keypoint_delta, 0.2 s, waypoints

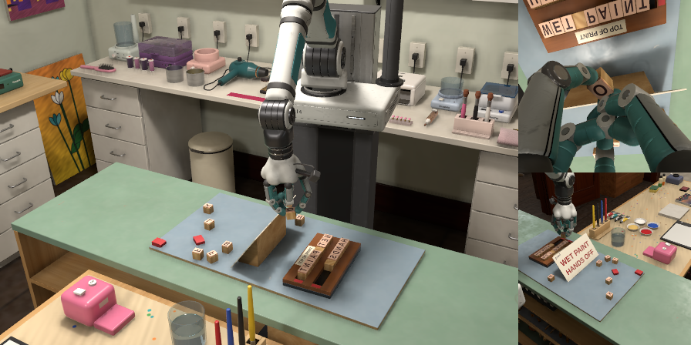R 42 766 1275, 8 100 0, -99 8 10, 18, tips 0 -26 148, -14 4 118, 7 10 148, -7 11 148, 20 7 91. Base. Camera 927, -2 46 89, 100 4 0

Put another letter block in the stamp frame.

R544515457490500490521499495t500507497i497501496m497494497r502496498l500500502 B500500500
